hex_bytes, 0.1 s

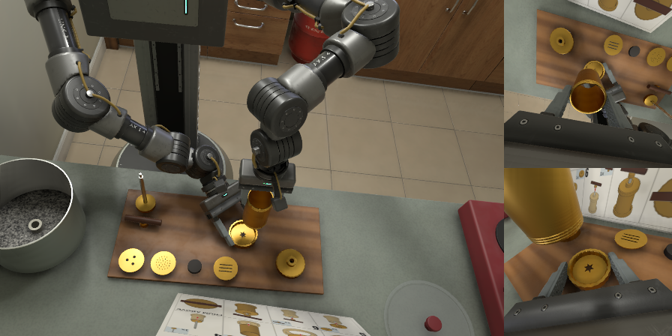R 98 953 444, 57 43 -70, -78 0 -63, 73. L 119 787 449, 1 100 0, -100 1 3, 60. Base. Camera 980, 11 82 56, 99 -13 0

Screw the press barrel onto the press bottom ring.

8008008008008008006C38088248D77EA8037B88BA800800800
